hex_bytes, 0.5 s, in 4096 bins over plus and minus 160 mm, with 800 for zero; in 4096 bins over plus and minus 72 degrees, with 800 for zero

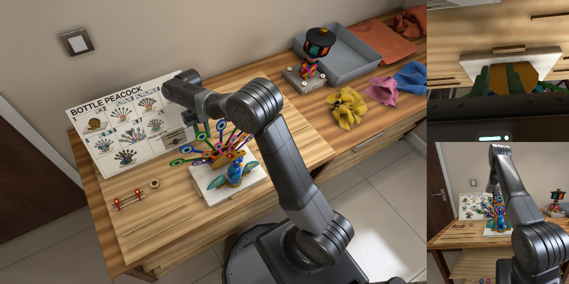R -23 834 550, 24 87 -44, 88 0 48, 28. Base. Camera 944, 1 85 53, 100 -2 0

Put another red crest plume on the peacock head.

7FB7F57FF800800800BF4757F92803
